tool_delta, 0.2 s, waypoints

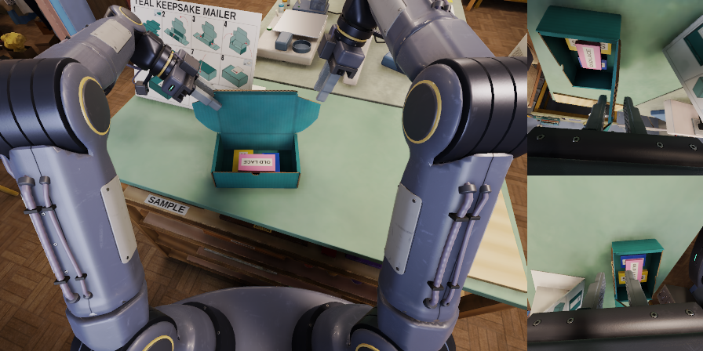R 132 365 498, -27 96 -2, 1 -2 -100, 29. L -114 399 506, 71 71 0, -1 1 100, 24. Base. Head 0 54. Camera 576, 0 82 58, 100 0 0

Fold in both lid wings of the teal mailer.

R504491526501501501495 L504499496500507500500 B500500501
